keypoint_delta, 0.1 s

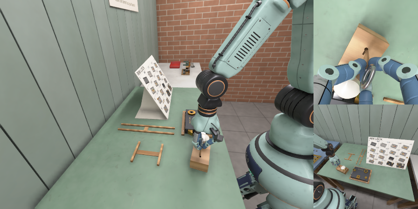R 153 414 397, 0 100 0, -93 0 38, 2, tips 0 -7 147, 11 7 146, -6 4 146. Base. Camera 524, -3 49 87, 100 6 0

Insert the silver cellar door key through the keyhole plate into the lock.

R500494500496499502504499498t500506497i493495496m506496496
